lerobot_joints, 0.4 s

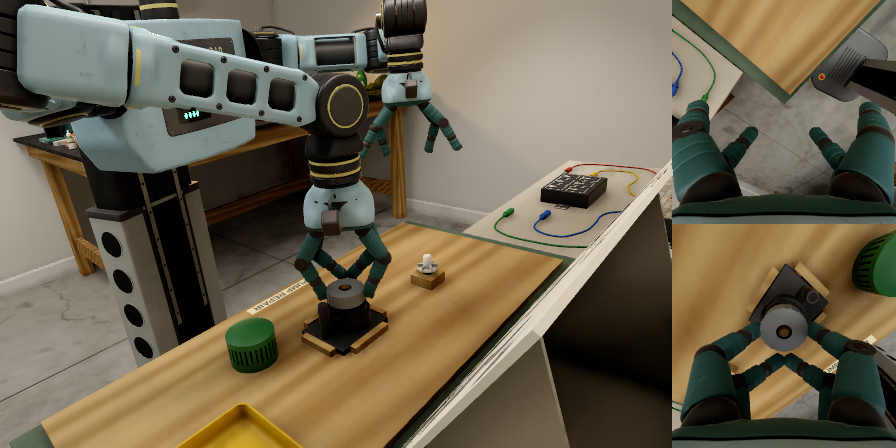R joints 103 43 -114 107 -85 73 38, 453 -164 64, 0 0 -100, -92 -39 0, 40, tips 19 -28 131, 19 28 131, -19 7 125, -19 -7 125. L joints 84 47 -75 113 -90 101 -89, 428 154 158, 0 -1 -100, -91 -42 0, 112, tips 19 83 123, 19 -82 123, -19 -39 131, -19 38 131. Torso joints 667. Base. Camera 702 -605 346, -47 80 -37, 88 46 -10
{"right_j1.pos": 103.1, "right_j2.pos": 43.3, "right_j3.pos": -114.2, "right_j4.pos": 107.0, "right_j5.pos": -85.1, "right_j6.pos": 73.0, "right_j7.pos": 38.0, "right_grip.pos": 36, "right_thumb_x.pos": 18.7, "right_thumb_y.pos": -28.1, "right_thumb_z.pos": 130.5, "right_index_x.pos": 18.6, "right_index_y.pos": 28.5, "right_index_z.pos": 130.8, "right_middle_x.pos": -18.6, "right_middle_y.pos": 6.7, "right_middle_z.pos": 125.1, "right_ring_x.pos": -18.6, "right_ring_y.pos": -6.7, "right_ring_z.pos": 125.1, "left_j1.pos": 84.1, "left_j2.pos": 46.5, "left_j3.pos": -75.4, "left_j4.pos": 113.0, "left_j5.pos": -89.6, "left_j6.pos": 100.7, "left_j7.pos": -89.1, "left_grip.pos": 100, "left_thumb_x.pos": 18.6, "left_thumb_y.pos": 82.5, "left_thumb_z.pos": 122.7, "left_index_x.pos": 18.6, "left_index_y.pos": -82.0, "left_index_z.pos": 122.7, "left_middle_x.pos": -18.6, "left_middle_y.pos": -38.5, "left_middle_z.pos": 131.0, "left_ring_x.pos": -18.6, "left_ring_y.pos": 38.2, "left_ring_z.pos": 130.8, "t1.pos": 666.9, "forward.pos": 0.0, "left.pos": 0.0, "turn_left.pos": 0.0}

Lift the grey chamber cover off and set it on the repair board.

{"right_j1.pos": 105.1, "right_j2.pos": 45.5, "right_j3.pos": -114.3, "right_j4.pos": 109.8, "right_j5.pos": -84.6, "right_j6.pos": 73.9, "right_j7.pos": 6.3, "right_grip.pos": 23, "right_thumb_x.pos": 18.7, "right_thumb_y.pos": -15.1, "right_thumb_z.pos": 127.5, "right_index_x.pos": 18.6, "right_index_y.pos": 6.4, "right_index_z.pos": 124.8, "right_middle_x.pos": -18.6, "right_middle_y.pos": 7.4, "right_middle_z.pos": 125.1, "right_ring_x.pos": -18.6, "right_ring_y.pos": -6.5, "right_ring_z.pos": 125.4, "left_j1.pos": 84.2, "left_j2.pos": 46.5, "left_j3.pos": -75.3, "left_j4.pos": 113.0, "left_j5.pos": -89.6, "left_j6.pos": 100.8, "left_j7.pos": -89.1, "left_grip.pos": 100, "left_thumb_x.pos": 18.6, "left_thumb_y.pos": 82.1, "left_thumb_z.pos": 123.0, "left_index_x.pos": 18.6, "left_index_y.pos": -82.1, "left_index_z.pos": 123.0, "left_middle_x.pos": -18.6, "left_middle_y.pos": -38.0, "left_middle_z.pos": 130.8, "left_ring_x.pos": -18.6, "left_ring_y.pos": 38.2, "left_ring_z.pos": 130.9, "t1.pos": 666.0, "forward.pos": 0.0, "left.pos": 0.0, "turn_left.pos": 0.0}
